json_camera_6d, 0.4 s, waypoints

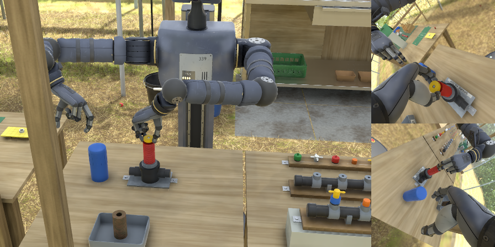R -357 8 1482, -12 97 22, 99 13 -5, 79, tips 15 -1 124, 23 94 125, 6 94 125, -10 40 66, -21 39 60. L -117 46 1496, 0 87 49, 88 24 -42, 24, tips 16 -28 124, 24 -67 125, 6 -67 125, -10 -42 57, -22 -41 51. Base. Camera 930, 0 -87 -49
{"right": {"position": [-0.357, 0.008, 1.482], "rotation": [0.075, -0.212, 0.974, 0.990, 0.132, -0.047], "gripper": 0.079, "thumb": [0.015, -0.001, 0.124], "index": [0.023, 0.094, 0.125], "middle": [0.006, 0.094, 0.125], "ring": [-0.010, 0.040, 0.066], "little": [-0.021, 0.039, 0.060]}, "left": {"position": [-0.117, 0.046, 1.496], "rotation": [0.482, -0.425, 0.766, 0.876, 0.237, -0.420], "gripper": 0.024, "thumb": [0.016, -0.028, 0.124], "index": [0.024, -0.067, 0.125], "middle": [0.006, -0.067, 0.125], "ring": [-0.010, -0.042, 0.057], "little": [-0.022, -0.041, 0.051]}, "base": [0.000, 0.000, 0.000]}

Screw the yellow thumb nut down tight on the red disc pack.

{"right": {"position": [-0.358, 0.008, 1.483], "rotation": [0.075, -0.212, 0.974, 0.990, 0.132, -0.047], "gripper": 0.079, "thumb": [0.015, 0.000, 0.124], "index": [0.023, 0.094, 0.125], "middle": [0.006, 0.094, 0.125], "ring": [-0.010, 0.040, 0.065], "little": [-0.021, 0.039, 0.060]}, "left": {"position": [-0.117, 0.045, 1.496], "rotation": [0.942, -0.161, 0.295, 0.336, 0.455, -0.824], "gripper": 0.009, "thumb": [0.015, -0.041, 0.121], "index": [0.023, -0.061, 0.123], "middle": [0.006, -0.060, 0.123], "ring": [-0.010, -0.043, 0.056], "little": [-0.021, -0.042, 0.051]}, "base": [0.000, 0.000, 0.000]}
